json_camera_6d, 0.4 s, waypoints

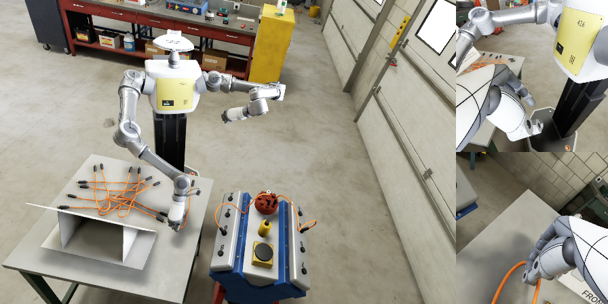R -243 364 1293, -15 74 66, -13 65 -75, 0, tips 18 44 124, 19 58 125, 7 48 68, -11 47 60. L -1 -194 1506, -26 17 95, 95 -12 28, 15, tips 15 -29 134, 16 -73 135, 7 -46 80, -11 -44 71. Base. Camera 1200, 14 -73 -66
{"right": {"position": [-0.243, 0.364, 1.293], "rotation": [0.981, 0.193, 0.002, -0.126, 0.648, -0.751], "gripper": 0.000, "thumb": [0.018, 0.044, 0.124], "index": [0.019, 0.058, 0.125], "middle": [0.007, 0.048, 0.068], "ring": [-0.011, 0.047, 0.060]}, "left": {"position": [-0.001, -0.194, 1.506], "rotation": [-0.161, -0.979, 0.127, 0.951, -0.120, 0.283], "gripper": 0.015, "thumb": [0.015, -0.029, 0.134], "index": [0.016, -0.073, 0.135], "middle": [0.007, -0.046, 0.080], "ring": [-0.011, -0.044, 0.071]}, "base": [0.000, 0.000, 0.000]}

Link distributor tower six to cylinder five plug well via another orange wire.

{"right": {"position": [-0.244, 0.373, 1.300], "rotation": [0.981, 0.192, 0.002, -0.126, 0.648, -0.751], "gripper": 0.000, "thumb": [0.022, 0.072, 0.108], "index": [0.025, 0.033, 0.106], "middle": [0.007, 0.049, 0.068], "ring": [-0.011, 0.047, 0.060]}, "left": {"position": [-0.001, -0.194, 1.506], "rotation": [-0.162, -0.979, 0.127, 0.952, -0.120, 0.283], "gripper": 0.015, "thumb": [0.015, -0.029, 0.134], "index": [0.016, -0.073, 0.135], "middle": [0.007, -0.047, 0.080], "ring": [-0.011, -0.044, 0.071]}, "base": [0.000, 0.000, 0.000]}
